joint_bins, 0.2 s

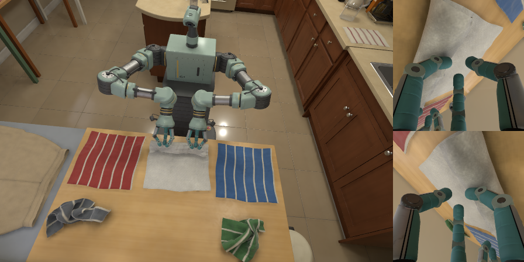R joints 102 28 -100 123 -158 104 127, 544 -83 928, 67 0 -74, -37 87 -33, 23, tips 0 -20 146, 17 10 147, -17 10 147. L joints 104 27 -102 124 -157 102 130, 538 80 928, 67 0 -74, 37 87 34, 24, tips 0 21 147, 17 -10 147, -17 -10 147. Torso joints 257. Base. Camera 1097 61 1848, -58 1 -82, -8 99 7

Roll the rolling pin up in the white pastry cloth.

127 128 129 122 129 125 125 50 128 128 128 128 128 128 128 128 128 126 128 129 122 129 124 125 50 128 128 128 128 128 128 128 128 128 128 128 128 128
